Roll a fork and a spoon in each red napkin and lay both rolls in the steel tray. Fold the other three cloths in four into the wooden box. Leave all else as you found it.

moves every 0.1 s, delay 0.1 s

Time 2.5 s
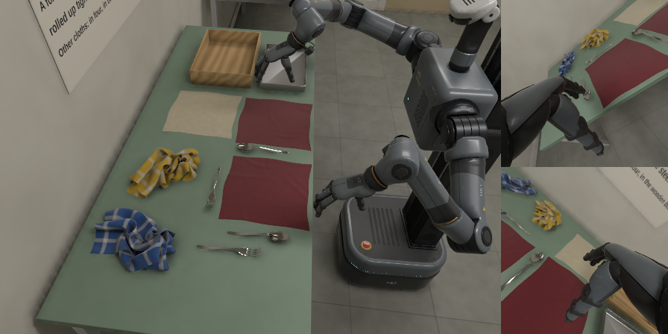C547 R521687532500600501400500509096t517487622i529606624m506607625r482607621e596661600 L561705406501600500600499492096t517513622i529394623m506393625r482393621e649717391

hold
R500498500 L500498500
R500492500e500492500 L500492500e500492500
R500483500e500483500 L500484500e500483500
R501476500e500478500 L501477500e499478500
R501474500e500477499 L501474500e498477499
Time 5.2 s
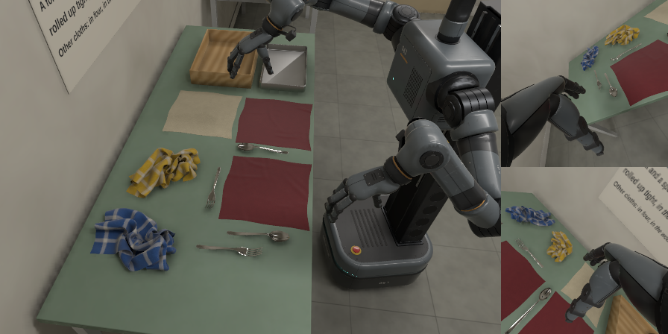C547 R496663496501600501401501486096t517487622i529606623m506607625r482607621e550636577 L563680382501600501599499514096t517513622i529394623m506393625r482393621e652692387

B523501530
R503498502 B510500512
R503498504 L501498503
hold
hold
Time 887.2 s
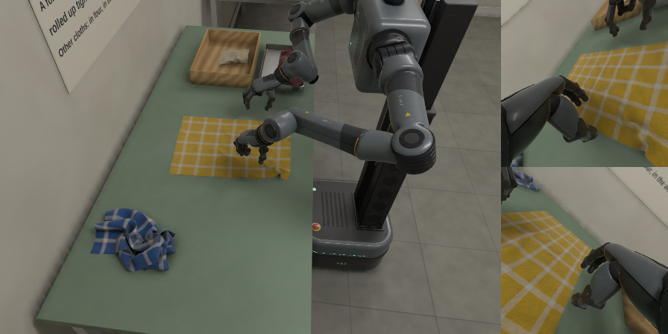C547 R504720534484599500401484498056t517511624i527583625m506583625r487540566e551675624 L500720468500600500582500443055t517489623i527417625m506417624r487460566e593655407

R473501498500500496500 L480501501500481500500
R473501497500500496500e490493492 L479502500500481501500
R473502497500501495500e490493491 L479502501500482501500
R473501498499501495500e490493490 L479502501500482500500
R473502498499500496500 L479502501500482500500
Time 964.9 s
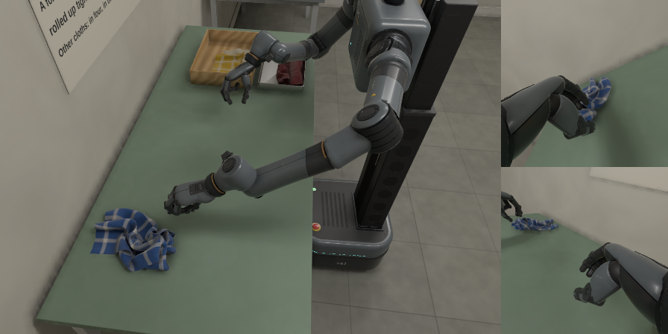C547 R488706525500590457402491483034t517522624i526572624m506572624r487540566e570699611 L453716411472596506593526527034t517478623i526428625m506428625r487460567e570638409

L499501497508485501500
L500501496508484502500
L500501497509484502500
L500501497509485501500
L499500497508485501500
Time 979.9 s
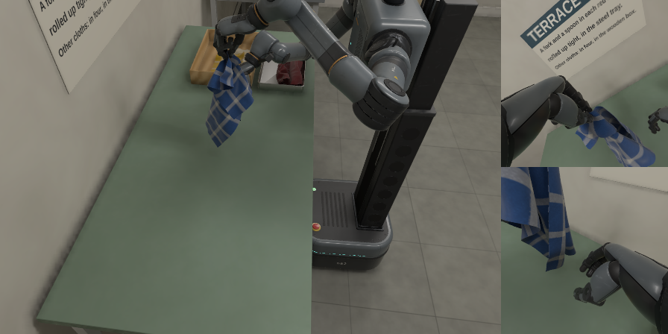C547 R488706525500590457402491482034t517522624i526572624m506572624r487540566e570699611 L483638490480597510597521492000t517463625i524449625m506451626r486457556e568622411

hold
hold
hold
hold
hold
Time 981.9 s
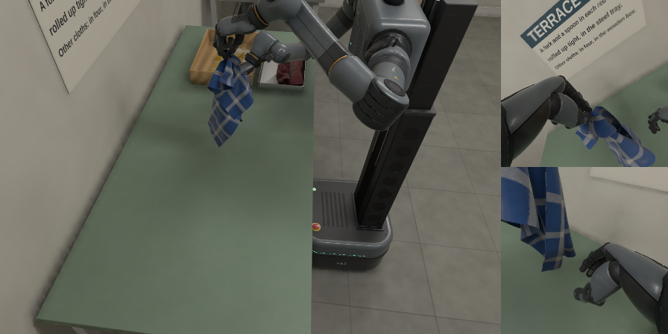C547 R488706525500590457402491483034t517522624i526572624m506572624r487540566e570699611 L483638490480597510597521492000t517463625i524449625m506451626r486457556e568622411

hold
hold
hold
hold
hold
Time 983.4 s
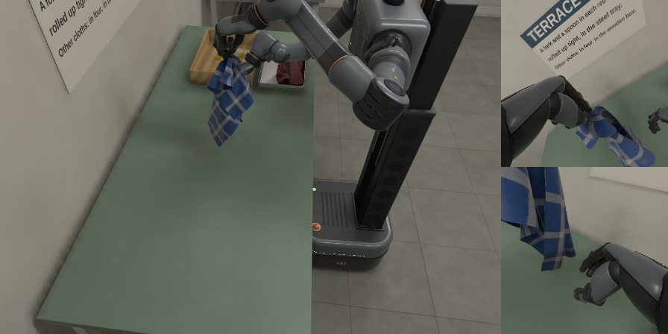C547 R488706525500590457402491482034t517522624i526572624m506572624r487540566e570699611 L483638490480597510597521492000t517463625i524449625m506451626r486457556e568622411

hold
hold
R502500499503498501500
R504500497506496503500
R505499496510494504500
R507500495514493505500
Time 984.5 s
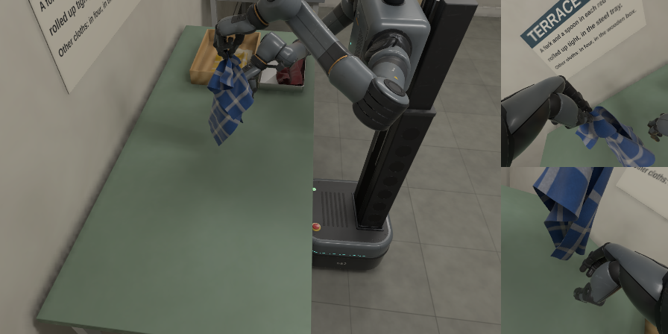C547 R493706522491599489409488461034t517522624i526572624m506572624r487540566e561693611 L483638490480597510597521492000t517463625i524449625m506451626r486457556e568622411

R509501494515492505500
R509501494515492506500
R509501494515492506500
R509501494515492505500
R509501494514492505500
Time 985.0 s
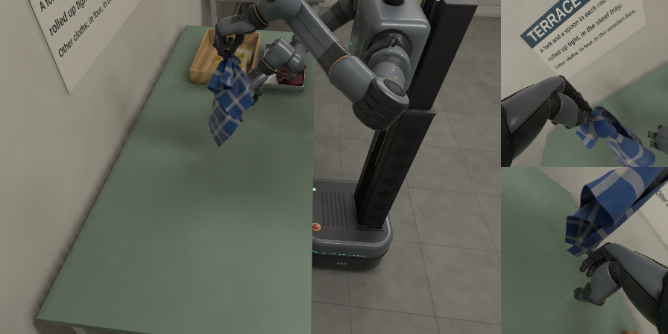C547 R497707520481597512416490447034t517522624i526572624m506572624r487540566e556690608 L483638490480597510597521492000t517463625i524449625m506451626r486457556e568622411

R507501493514492506500
R506501492514493507500
R505500490513494509500e487489491
R503500489511494511500
R502500488511494513500
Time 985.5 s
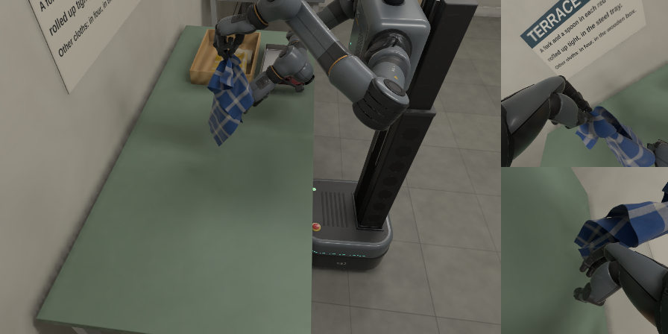C547 R500707517463586535426495433034t517522624i526572624m506572624r487540566e548684603 L483638490480597510597521492000t517463625i524449625m506451626r486457556e568622411

R501501487511494513500
R501501487511493512500
R501501488511493512500
R501501488510494512500
R501501488510494512500
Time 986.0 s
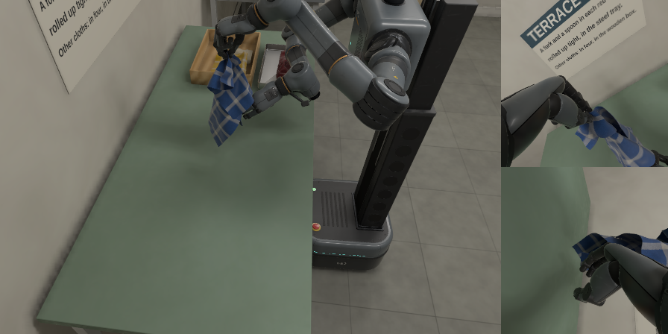C547 R499707510440566545436494423034t517522624i526572624m506572624r487540566e543680596 L483638490480597510597521492000t517463625i524449625m506451626r486457556e568622411

R500501488511494513500
R500501489511494513500
R500501489510494512500
R500501488510494512500
R500501489511494513500
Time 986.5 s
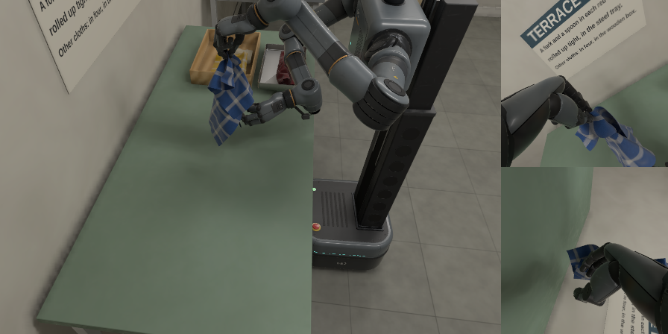C547 R499706504422540547447495416034t517522624i526572624m506572624r487540566e541677589 L483638490480597510597521492000t516463625i524449625m506451626r486457556e568622411

R500501489511494512500e494490487
R500501491508495510500
R500500494505496507500
R500500497503498503500
hold
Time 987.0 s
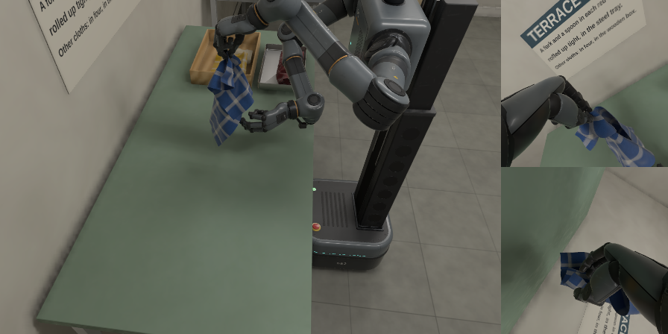C547 R498706499412518544455500411034t517522624i526572624m506572624r487540566e539673584 L483638490480597510597521492000t516463625i524449625m506451626r486457556e569622411

R500500500500500500500
hold
hold
hold
hold
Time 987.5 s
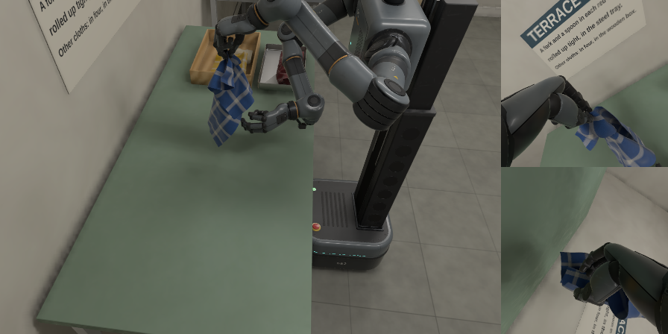C547 R498706499412517545455500411034t517522624i526572624m506572624r487540566e539673584 L483638490480597510597521492000t516463625i524449625m506451626r486457556e569622411

hold
hold
hold
hold
hold
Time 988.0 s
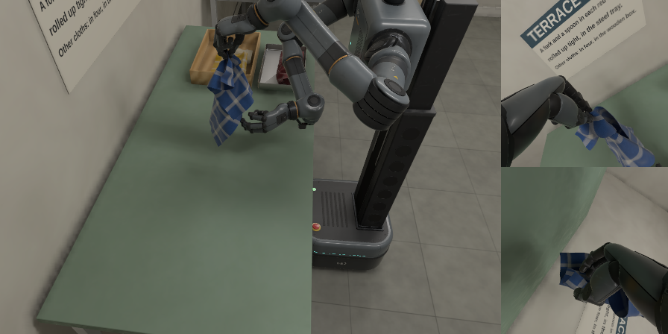C547 R498706499412518545455500411034t517522624i526572624m506572624r487540566e539673584 L483638490480597510597521492000t516463625i524449625m506451626r486457556e569622411

hold
hold
hold
hold
hold
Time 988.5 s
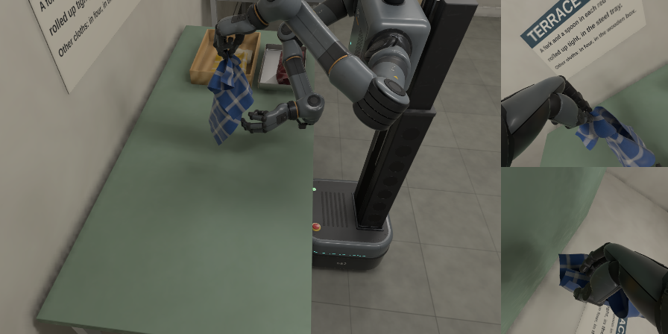C547 R498706499412518545455500411034t517522624i526572624m506572624r487540566e539673584 L483638490480597510597521492000t516463625i524449625m506451626r486457556e569622411

hold
hold
hold
hold
hold
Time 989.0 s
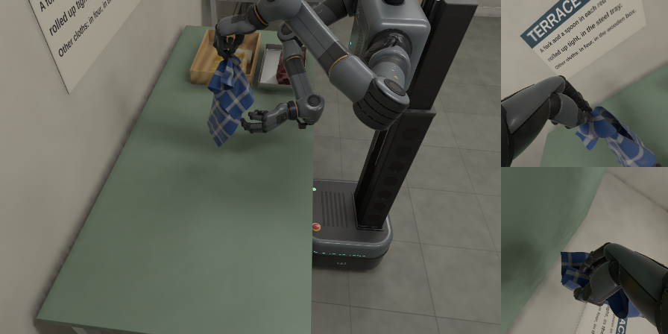C547 R498706499412518545455500411034t517522624i526572624m506572624r487540566e539673584 L483638490480597510597521492000t516463625i524449625m506451626r486457556e569622411

hold
hold
hold
hold
hold
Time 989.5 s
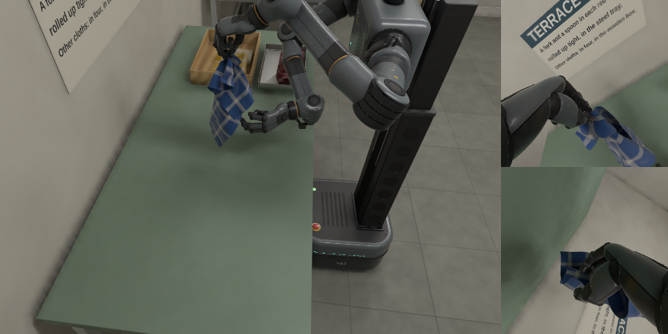C547 R498706499412518545455500411034t517522624i526572624m506572624r487540566e539673584 L483638490480597510597521492000t516463625i524449625m506451626r486457556e569622411

hold
hold
hold
hold
hold
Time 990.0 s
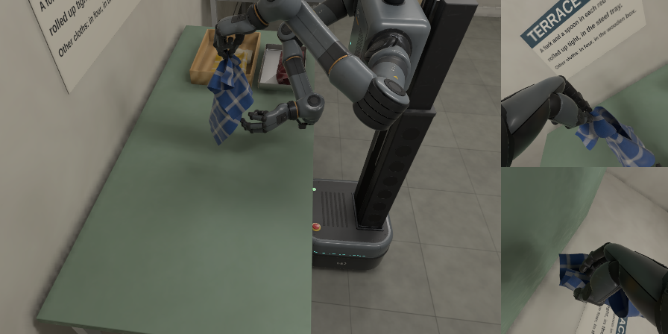C547 R498706499412518545455500411034t517522624i526572624m506572624r487540566e539673584 L483638490480597510597521492000t516463625i524449625m506451626r486457556e569622411

hold
hold
hold
hold
hold
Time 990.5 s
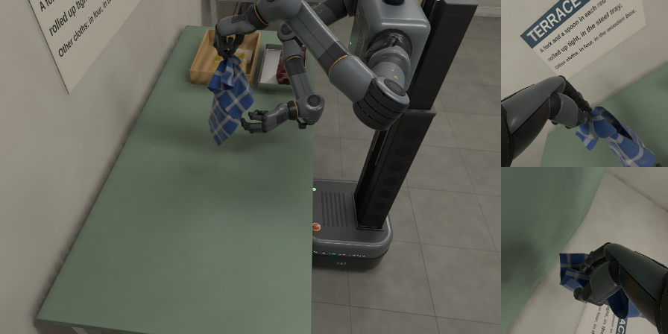C547 R498706499412518545455500411034t517522624i526572624m506572624r487540566e539673584 L483638490480597510597521492000t516463625i524449625m506451626r486457556e569622411

hold
hold
hold
hold
hold
R499500501
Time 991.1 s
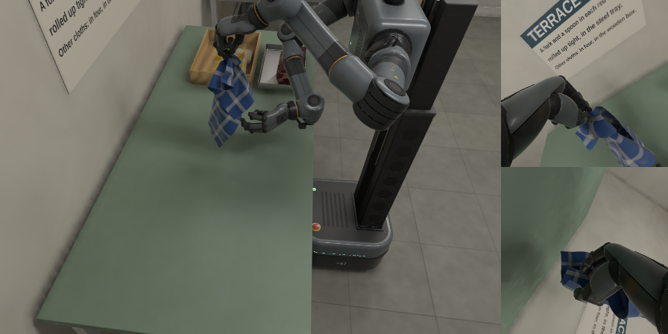C547 R498706499412518545455500411034t517522624i526572624m506572624r487540566e539673584 L483638490480597510597521492000t516463625i524449625m506451626r486457556e569622411

R497501503
R494501504
R492501505
R491501505
R492502505
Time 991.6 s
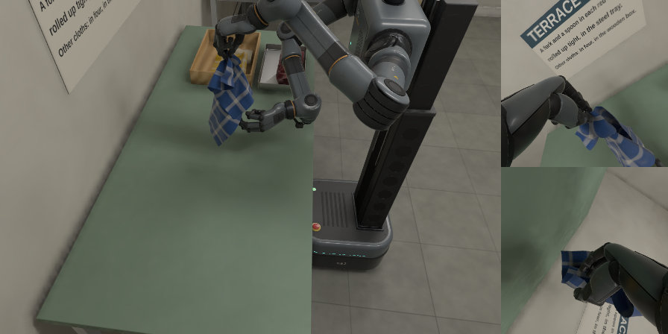C547 R495707501412517545455500411034t517522624i526572624m506572624r487540566e538673586 L483638490480597510597521492000t516463625i524449625m506451626r486457556e569622411

R492502505
R492502505
R492501505
R492501505
R493501504
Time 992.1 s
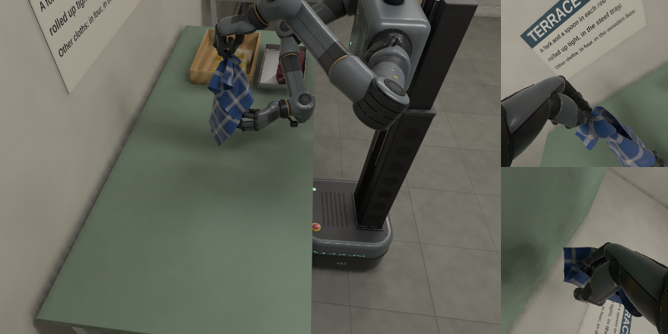C547 R491707503412518545455500411034t517522624i526572624m506572624r487540566e538672588 L483638490480597510597521492000t516463625i524449625m506451626r486457556e569622411

R495501502
hold
hold
R500500501
hold
hold
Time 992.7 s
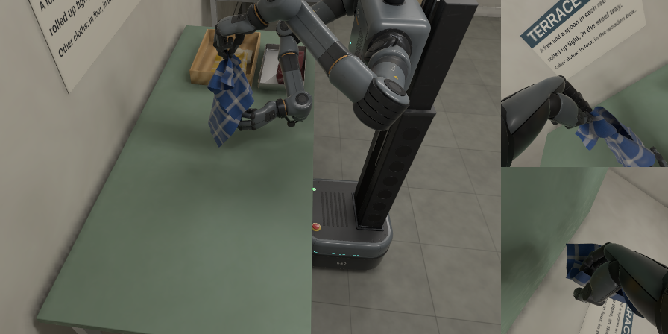C547 R489708504412518545455500411034t517522624i526572624m506572624r487540566e538672589 L483638490480597510597521492000t516463625i524449625m506451626r486457556e569622411

hold
hold
R501499500
hold
hold
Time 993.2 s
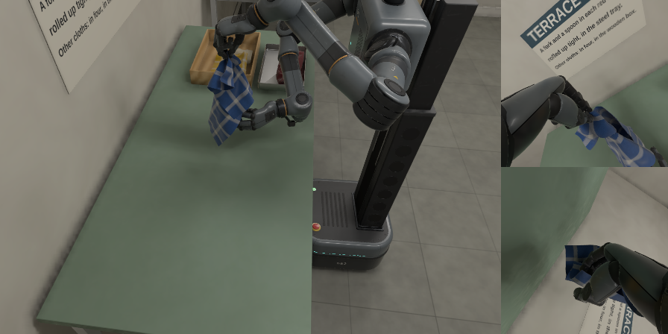C547 R490708504412518544455500411034t517522624i526572624m506572624r487540566e538672589 L483638490480597510597521492000t516463625i524449625m506451626r486457556e569622411

hold
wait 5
Rt500504500i500497500m500497500
Rt500506500i500496500m500495500
Ri500496500m500495500
Rt500504500i500496500m500495500
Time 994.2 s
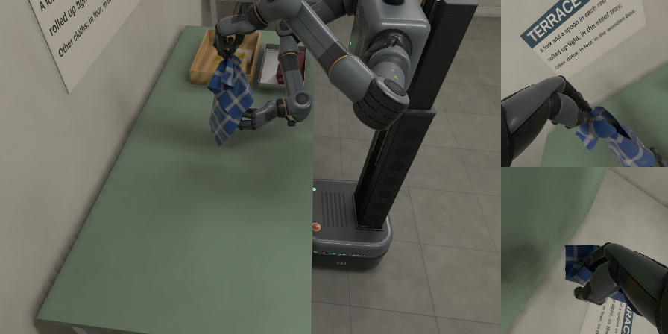C547 R489708504412518545455500411026t517526624i526569624m506568625r487540566e538672589 L483638490480597510597521492000t516463625i524449625m506451626r486457556e569622411

Rt500504500i500496500m500495500
Rt500504500i500496500m500495500
Rt500504500i500496500m500495500
Rt500504500i500496500m500495500
Rt500504500i500496500m500495500
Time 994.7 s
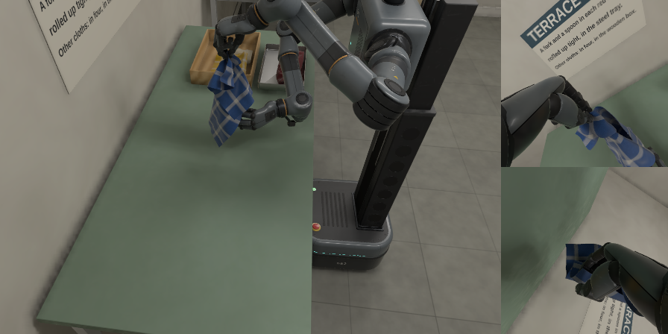C547 R489708504412518545455500411014t517531624i525564625m506561625r487540566e538672589 L483638490480597510597521492000t516463625i524449625m506451626r486457556e569622411

Rt500504500i500495500m500495500
Rt500505500i500495500m500495500
Rt500505500i500495500m500495500
Rt500505500i500495500m500495500
Rt500505500i500495500m500495500
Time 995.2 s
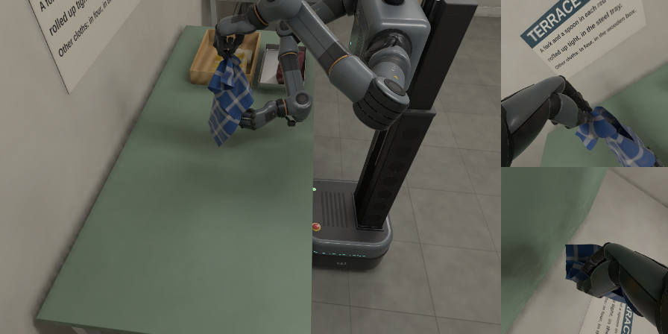C547 R489708504412518545455500411000t517538624i524556625m506553625r487540566e538672589 L483638490480597510597521492000t516463625i524449625m506451626r486457556e569622411

Rt500506500i499494500m500495500
Rt500505499i499493499m500495499
Rt501509497i500495498m500494497
Rt502518494i499491497m500491495r500501498
Rt503525491i499489495m500488493r500500497
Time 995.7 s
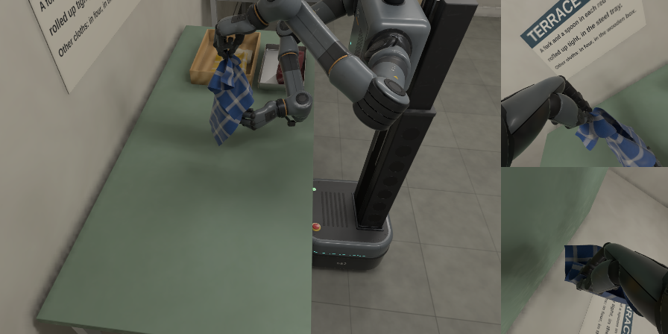C547 R489708504412518545455500411000t516536625i524552625m506551626r487540566e538672589 L483638490480597510597521492000t516463625i524449625m506451626r486457556e569622411

Rt503527490m500488493r500500497
Rr500500497
Rr500500497
R500499500r500500497
Rr500500497
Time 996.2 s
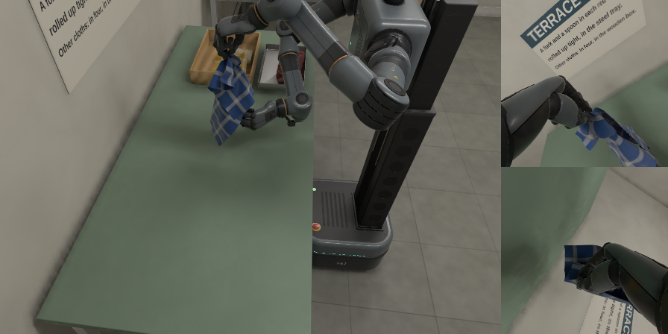C547 R489708504412518545455500411000t517538625i524553625m506550626r487540562e538672589 L483638490480597510597521492000t516463625i524449625m506451626r486457556e569622411

hold
Rr500501498
hold
R500499500r500501499
Rr500501499
Rr500501499
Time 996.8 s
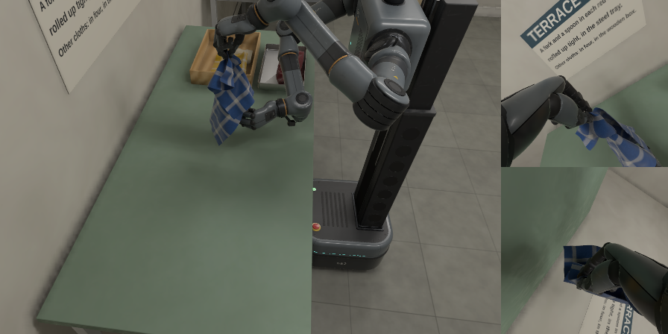C547 R489707504412518545455500411000t517538625i524553625m506550626r487542557e538672589 L483638490480597510597521492000t516463625i524449625m506451626r486457556e569622411

Rr500501499
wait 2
R501499500
hold
R500499501
hold
R500500500
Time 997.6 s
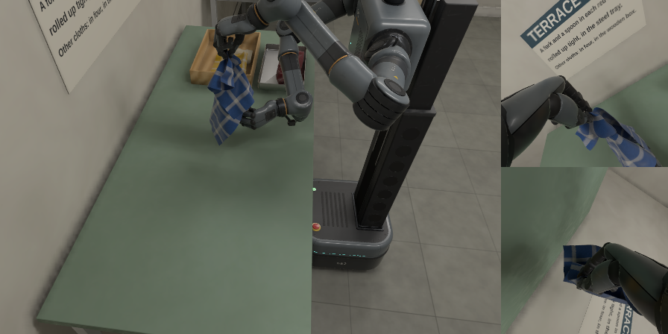C547 R489707504412518545455500411000t517538625i524553625m506550626r486543556e538672589 L483638490480597510597521492000t516463625i524449625m506451626r486457556e569622411

hold
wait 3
R498495502498501497500 L500502498
R495490505496502493500e497494507 L500506496
R493486508494504490500e497493511 L499509494
R491482510492505487500e498494513 L499512491
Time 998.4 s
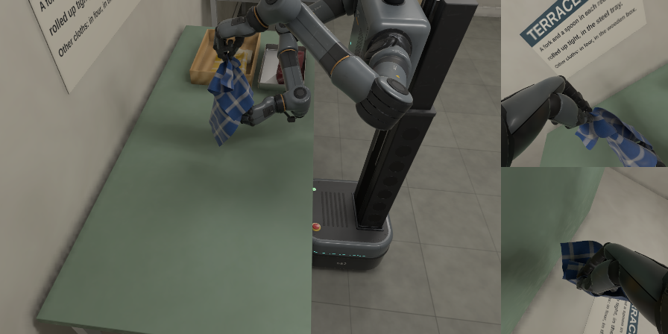C547 R488705506415525546453500412000t517538625i524553625m506550626r486543556e537671591 L482640489480597510597521492000t517463625i524449625m506451626r486457556e570622411

R490480511491505486500 L499513490
R490479511491505486500 L500513490
R491479511491506486500 L500513490
R491480512491506486500 L499512490
R493480511489506488500 L499511490502501499500
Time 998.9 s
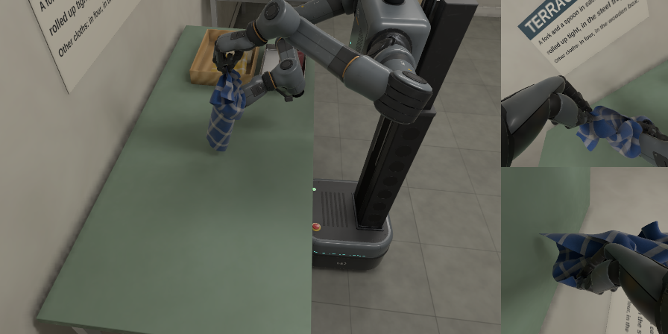C547 R483694512432556547443499418000t517538625i524553625m506550626r486543556e537668598 L482648483480597510597521492000t516463625i524449625m506451626r486457556e580616410

R495479510488507490500 L499510489504501498500
R496479510487507491500 L499508489505501498500
R496479511487507491500e501499508 L499508489505501499500
R497479511487507490500e501499508 L499508489505501499500
R497479510487507490500 L499508489505501498500
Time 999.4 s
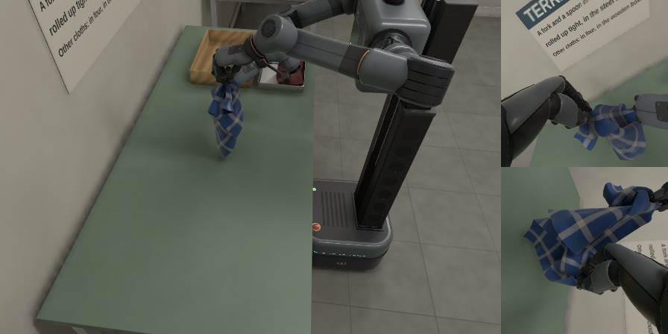C547 R481684517448576539433493426000t517538625i524553625m506550625r486543556e537668602 L482652478483597518598519492000t516463625i524449625m506451626r486457556e587608412

R496480510487508491500 L498508489505501498500
R496480511487508491500 L498508488505501498500
R496480511487507490500 L499508488505501498500
R496480511487507491500 L499508489505500499500
R497480511487507491500 L499508489505500499500
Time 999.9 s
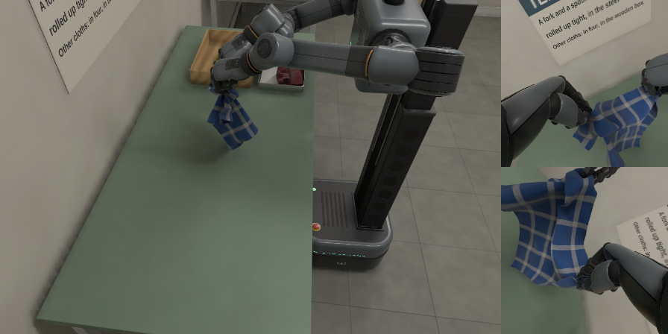C547 R480674522468592524422489438000t517538625i524553625m506550625r486543556e538669604 L481657472486595528598516492000t516463625i524449625m506451626r486457556e591604414

R497481511487507490500 L499508489505501498500
R496481511487507490500 L499508489505501498500
R496481511488507491500 L499508489504501498500
R497484509490506493500 L499506491503501499500
R498489506493504495500 L499504494503500499500
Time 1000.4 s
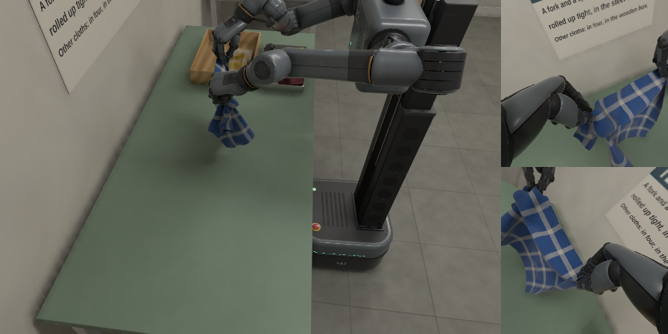C547 R478663528488599502413491452000t517538625i524553625m506550625r486543556e539670603 L480661466490592537599514491000t516463625i524449625m506451626r486457556e592603414

R499494503496502497500 L500502497
R500498501499501499500
hold
hold
hold
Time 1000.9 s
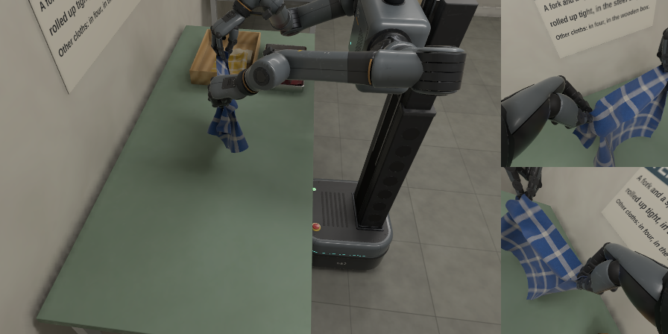C547 R478662528491600499411491455000t517538625i524553625m506550625r486543556e539670603 L480662465490592538599514492000t516463625i524449625m506451626r486457556e592603414

hold
hold
hold
hold
hold
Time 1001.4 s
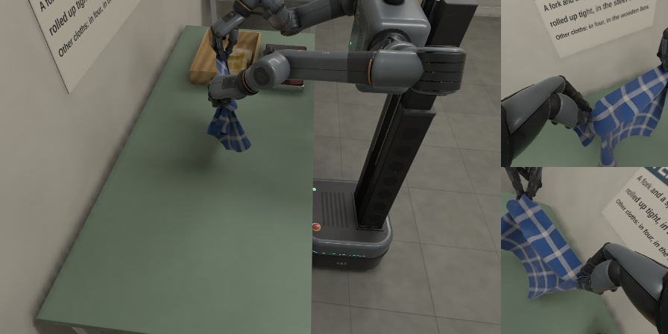C547 R478662528491600499411491454000t517538625i524553625m506550625r486543556e539670603 L480662465490592538599514492000t516463625i524449625m506451626r486457556e592603414

hold
hold
hold
hold
hold
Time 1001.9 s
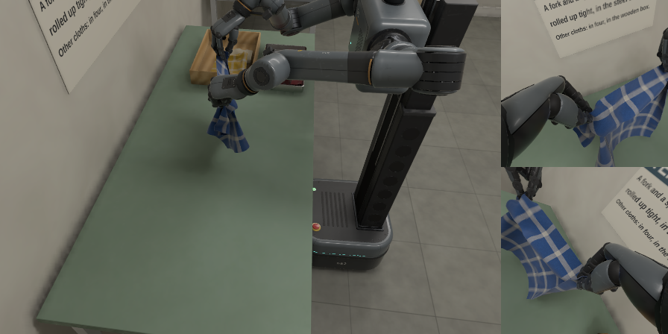C547 R478662528491600499411491454000t517538625i524553625m506549625r486543556e539670603 L480662465490592538599514492000t516463625i524449625m506451626r486457556e592603414

hold
hold
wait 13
R500496501497502499500 L501503498502501500500t503477491i499512495m500509494
R500492502493504498500 L501507496503502499500t501488495i500502498m500500497r500501503
R500487503490506498500 L501511493505503498500t500505498i501487501m500485499r500500506
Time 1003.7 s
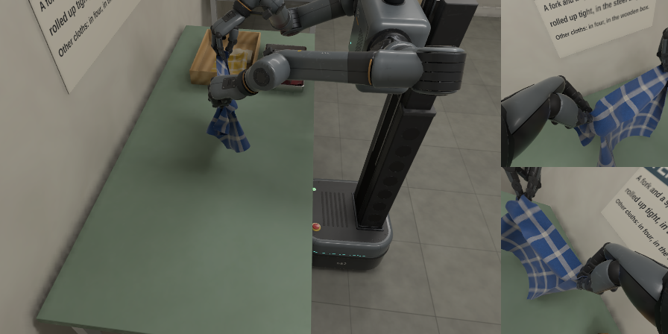C547 R478661528492600496410491457000t517538625i524553625m506550625r486543556e539671603 L481663464491591540599514491000t517463625i524449625m506451625r486457556e592604414

R500484504487508497500 L501514492506504497500t500515499i501485500m500480500r500502509
R500483504487508497500 L501516494507504497500t500519500i502483500m500481500
R500483504488508497500 L501517496506504497500t500512500i501488499r500501504
R500484503489507498500 L501517501506503498500i501494499m500496500r500500502
R501484502491505500500e500500501 L501517504505503498500
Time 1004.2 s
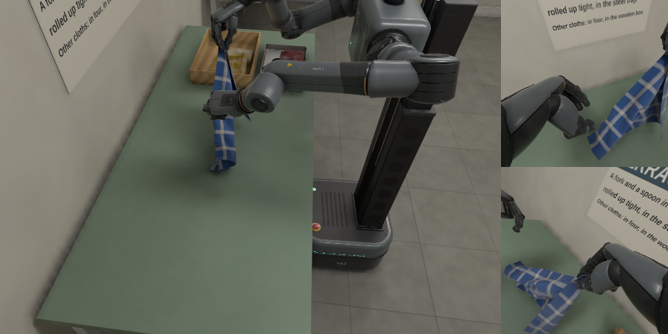C547 R478652530495597475405488472000t517538625i524553625m506549625r486543556e540673601 L481671462498586550598510486033t517478623i526429625m506428624r487460566e589608412

R501485502492504500500 L501518506505503498500
R500485503493504500500 L501518507505503498500
R500485502493504500500 L501518507505503498500
R501485502492505500500 L501518507505503498500
R501486502492505500500 L501518506505502498500
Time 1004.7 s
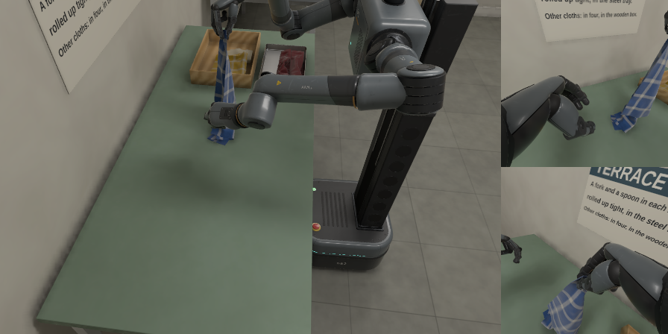C547 R478644530492592461403484482000t517538625i524553625m506549625r486543556e540673601 L482681466504581559598508481035t517479623i526428624m506428625r487459567e584614410

R501486503492505500500 L502517506505502497500
R501485503492504500500 L501517507505503498500
R500485502492504500500 L501518507505503498500
R500485502493505500500 L501519507505503498500
R501486502493505500500 L501518506505502498500
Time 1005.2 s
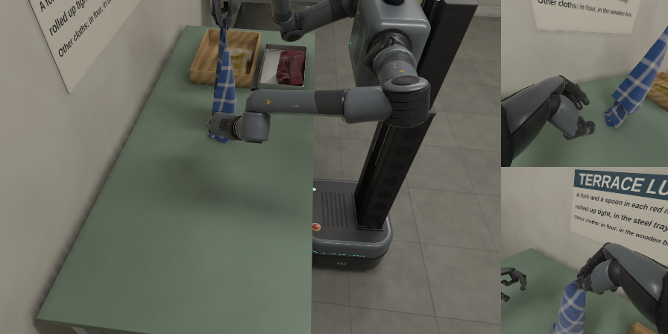C547 R478636531488585449402483493000t517539625i524553625m506549625r486543556e540673599 L483690470511575566597506477035t517479623i526428624m506428625r487459567e578621409

R501488501494503500500 L501514505504502498500
R500492501495502500500 L501509504502502499500
R500496501 L500504502501501500500
L500502501
hold
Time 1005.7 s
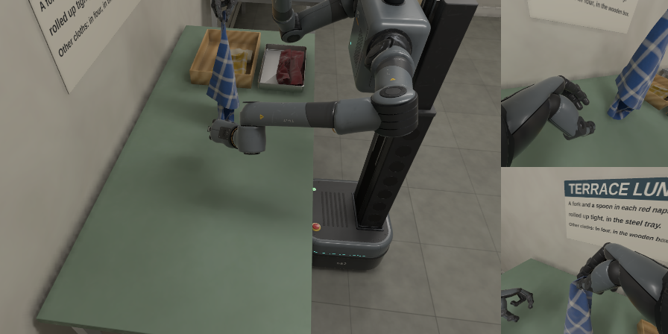C547 R478631531486581442402482499000t517539625i524553625m506549625r486543556e539674598 L483696472514571569596506474035t517479623i526428624m506428625r487459567e576625409

hold
hold
hold
hold
hold
